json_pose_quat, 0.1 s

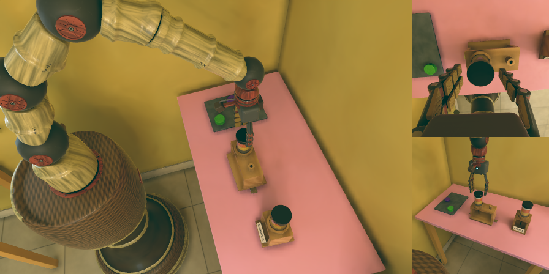R 605 -86 210, -1 0 -100, -14 -99 1, 74. Base. Camera 369 -556 1035, 11 52 -85, 93 -34 -9
{"arm": {"position": [0.605, -0.086, 0.210], "rotation": [0.002, 0.998, -0.069, -0.003], "gripper": 0.074}, "base": [0.000, 0.000, 0.000]}

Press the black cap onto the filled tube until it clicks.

{"arm": {"position": [0.594, -0.084, 0.248], "rotation": [0.002, 0.998, -0.069, -0.004]}}
